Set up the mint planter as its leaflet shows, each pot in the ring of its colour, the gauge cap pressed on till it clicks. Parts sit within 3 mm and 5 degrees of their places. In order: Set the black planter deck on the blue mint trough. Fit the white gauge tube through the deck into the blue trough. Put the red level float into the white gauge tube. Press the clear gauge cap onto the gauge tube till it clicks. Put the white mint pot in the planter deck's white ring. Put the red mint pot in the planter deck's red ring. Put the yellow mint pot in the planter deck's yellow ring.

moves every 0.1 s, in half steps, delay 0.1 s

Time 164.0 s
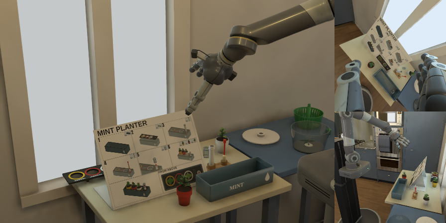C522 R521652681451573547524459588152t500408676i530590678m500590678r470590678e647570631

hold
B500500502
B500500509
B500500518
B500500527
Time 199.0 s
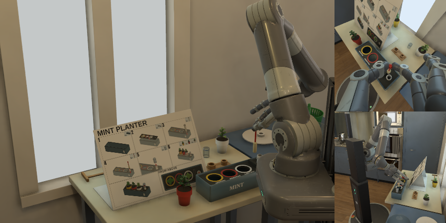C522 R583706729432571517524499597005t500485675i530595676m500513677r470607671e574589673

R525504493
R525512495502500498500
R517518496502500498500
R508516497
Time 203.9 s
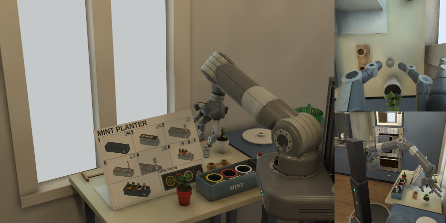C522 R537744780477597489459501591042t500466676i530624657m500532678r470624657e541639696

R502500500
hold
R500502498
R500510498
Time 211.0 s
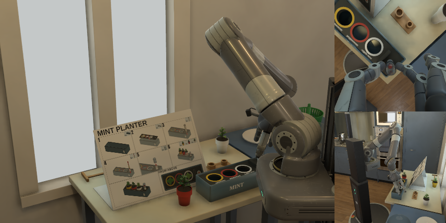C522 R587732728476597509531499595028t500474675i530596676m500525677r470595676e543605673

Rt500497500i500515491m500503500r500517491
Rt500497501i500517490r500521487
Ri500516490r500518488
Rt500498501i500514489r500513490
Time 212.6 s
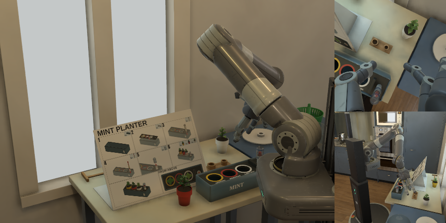C522 R572725755470592527567500575073t500451676i530625657m500547678r470625657e534613673

R475510550511534509500
R475510550513534509500
R474512556513534507500
R471512563513534505500e458552494
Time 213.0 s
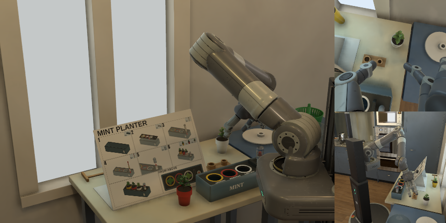C522 R567727765472588539582500558073t500451676i530624657m500547678r470625657e529618673

R466514571513532505500e456560493
R465516579512530505500e464562500
R468518575510526503500
R476520556508516501500
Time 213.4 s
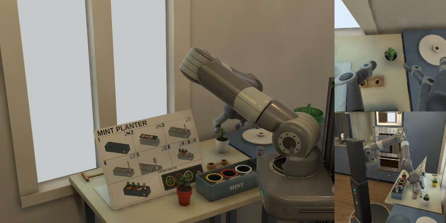C522 R560730781479583552593501536073t500450676i530624657m500547678r470625657e522630673

R486516533506508501500
R497508514504504500500
hold
hold
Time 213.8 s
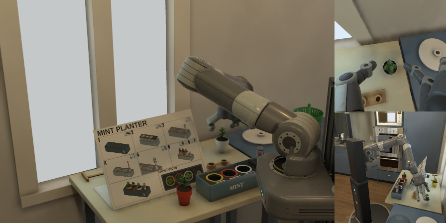C522 R556733790483581556596500529073t500450676i530624657m500547678r470625657e520637675

R502516500
R502534502
R500548502
R500556500t500504500m500496500
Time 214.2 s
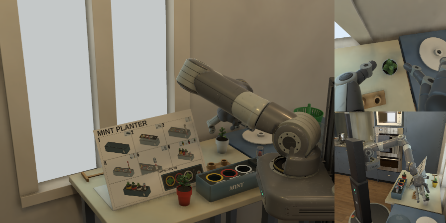C522 R556738790483581556596500529073t500450676i530624657m500547678r470625657e519641676

R500552500t500505500m500495500
R500536500502502500500t500505500m500495500
R500518500t500505500m500495500
R500506498t500505500m500495500
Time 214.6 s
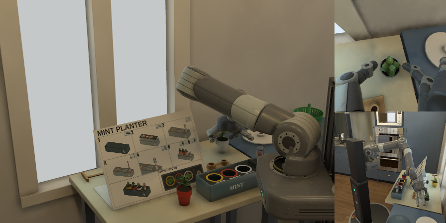C522 R556748790483581557596500528065t500454676i530624657m500543678r470625657e519647678

Rt500505500m500495500
Rt500505500m500495500
Rt500505500m500495500
Rt500501500m500499500
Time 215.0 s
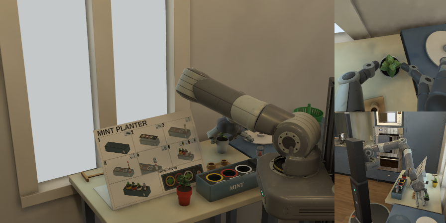C522 R556748790484581557596500528056t500459676i530624657m500538678r470625657e519647678

Rt500508498i500498502m500487497r500497502
Rt500518495i500493506m500472491r500493506
Rt500526492m500461485r500493506
Ri500492506m500462486r500492506
R500492498t500526492i500492506m500462486r500492506
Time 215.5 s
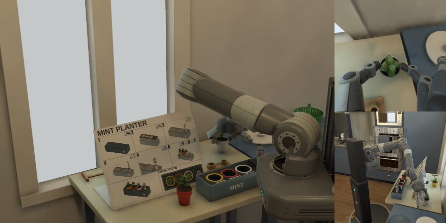C522 R556748790483581557596500528051t500461675i530619662m500536677r470619662e519647678

R502478496i500492506r500492506
R504460484500502500500i500492505r500492505e492474479
R505448456500508500500i500492505r500492505
R503440434500516500500i500492505r500492505
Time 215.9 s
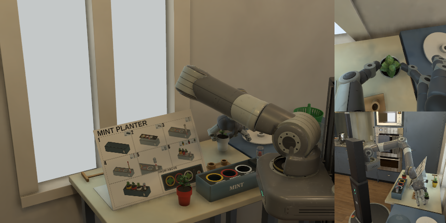C522 R557742787484580557597500526051t500462675i530609669m500536677r470609669e517641673

R498438421500524500500i500492505r500492505
R494440421498528500500i500492505r500492504
R490446423498532498500
R490452426500534498500i500497501r500495502
